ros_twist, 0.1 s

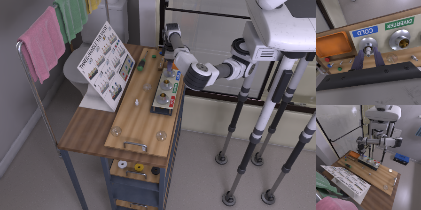R 574 -120 120, -1 0 -100, 20 98 0, 29. Camera 663 1103 1096, -2 -69 -72, -100 1 2

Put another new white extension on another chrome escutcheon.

twist: {linear: {x: 0.008, y: 0.011, z: 0.161}, angular: {x: 0.00, y: 0.00, z: 0.00}}
gripper: {position: 0.029}
